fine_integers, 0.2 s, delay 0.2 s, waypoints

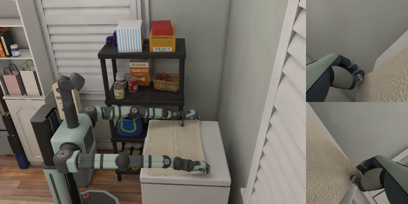R 810 -73 29, 44 15 -89, 84 27 46, 0, tips 14 41 101, 18 54 105, 4 51 104, -10 48 102. L 806 455 25, 64 24 -73, -68 -26 -69, 0, tips 13 -41 101, 19 -45 104, 4 -46 104, -11 -42 102. Camera 641 -1144 1127, -9 85 -51, 100 9 -3
80958,-7315,2873,16527,22737,5668,0,1427,4086,10092,1806,5417,10540,358,5149,10434,-1006,4845,10214,80637,45480,2517,-20311,13933,-5619,0,1322,-4093,10091,1864,-4529,10439,386,-4605,10448,-1068,-4186,10224

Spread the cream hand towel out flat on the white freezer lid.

81169,-7532,2898,16717,22670,5657,0,1508,4868,9745,1739,4408,10194,394,4809,10319,-1010,4979,10219,80658,45514,2511,-20307,13921,-5614,46,1459,-4835,9716,1709,-3756,10109,411,-4157,10228,-1064,-4247,10203
